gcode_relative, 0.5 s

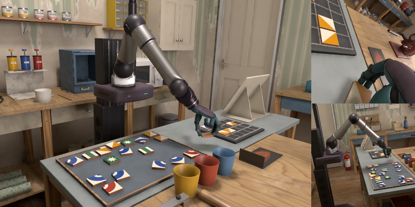R 638 30 922, 14 -1 -99, 69 72 9, 43, tips 15 17 124, 24 75 125, 7 75 125, -10 42 56, -22 42 51. Base. Camera 1239 -850 1311, -71 66 -24, 68 73 3

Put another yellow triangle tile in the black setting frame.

G91 G1 X25.5 Y105.1 Z-3.5 A0.1 B-1.3 C28.4 S27.6
